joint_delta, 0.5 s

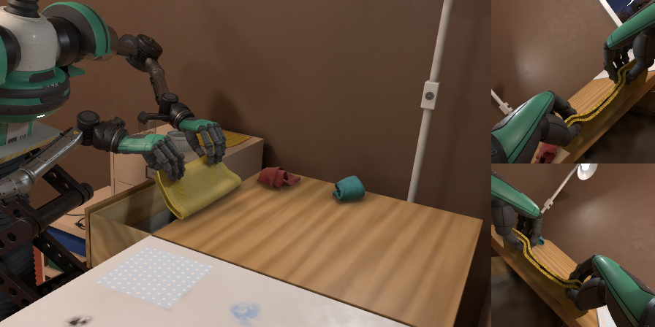R joints 39 32 -71 132 -35 -83 70, 456 -1 254, 60 6 -80, 79 8 61, 2, tips 17 41 123, 22 57 125, 4 58 124, -13 52 121, -28 55 109. L joints 51 79 -70 133 -24 -25 93, 491 141 250, 52 -30 -80, -69 41 -60, 1, tips 16 -40 123, 22 -57 126, 4 -56 125, -12 -50 122, -27 -52 109. Torso joints 167. Base. Camera 873 -1017 670, -23 92 -33, 96 26 7

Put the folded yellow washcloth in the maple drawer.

R492475503517527452468498t501515493i498490496m500495498r500500500l500501500 L521534485535590492434499t501483493i499513495m500505498r500500500l500500500 B500500500
